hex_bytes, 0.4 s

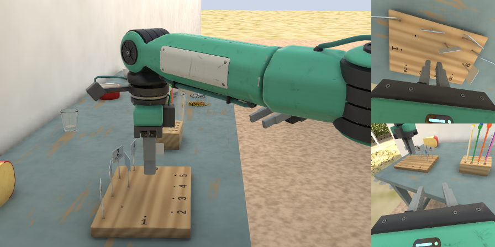R 182 276 898, -86 29 -43, -45 0 89, 40. L -64 290 657, -1 100 1, -5 -1 100, 13. Camera 366, 0 30 95, 100 0 0

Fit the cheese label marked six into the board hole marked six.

8018078037FF800800A2E71380645E8118C1803A2D
